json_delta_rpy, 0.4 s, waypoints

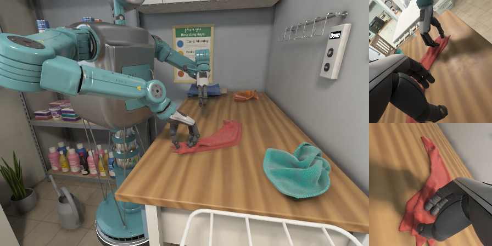R 442 -164 858, 0 0 -100, 67 74 0, 27, tips 15 25 124, 21 67 125, 4 68 125. L 405 101 943, 0 0 -100, -46 89 0, 49, tips 16 -15 124, 21 -79 125, 4 -79 125. Base. Camera 707 -697 1163, -41 84 -36, 90 43 -2

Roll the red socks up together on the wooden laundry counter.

{"right": {"position": {"x": 3.1, "y": 3.9, "z": -3.2}, "rotation": {"roll": -0.2, "pitch": 0.2, "yaw": 0.0}, "grip": 0.17, "thumb": {"thumb_x": 0.0, "thumb_y": 5.7, "thumb_z": 0.0}, "index": {"index_x": 0.0, "index_y": -6.2, "index_z": -0.1}, "middle": {"middle_x": 0.0, "middle_y": -6.4, "middle_z": -0.2}}, "left": {"position": {"x": 0.2, "y": -0.1, "z": -0.1}, "thumb": {"thumb_x": -0.1, "thumb_y": -0.1, "thumb_z": 0.0}, "middle": {"middle_x": 0.0, "middle_y": 0.1, "middle_z": 0.0}}, "base": {"forward": 0.1, "left": 0.0, "turn_left": 0.0}}
